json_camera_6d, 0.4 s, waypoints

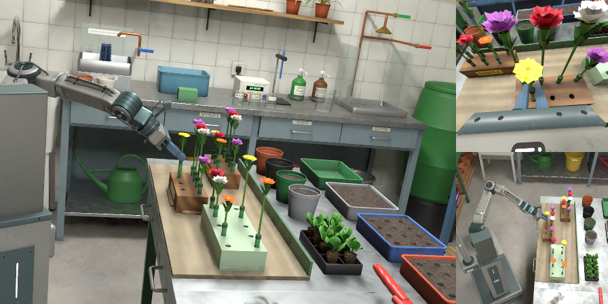R -144 13 1739, 67 65 35, 19 30 -93, 12. Base. Camera 637, 13 -95 -27
{"arm": {"position": [-0.144, 0.013, 1.739], "rotation": [0.714, -0.697, -0.074, 0.194, 0.298, -0.935], "gripper": 0.012}, "base": [0.000, 0.000, 0.000]}

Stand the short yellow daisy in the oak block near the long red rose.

{"arm": {"position": [-0.149, 0.046, 1.747], "rotation": [0.714, -0.697, -0.073, 0.194, 0.297, -0.935], "gripper": 0.012}, "base": [0.000, 0.000, 0.000]}
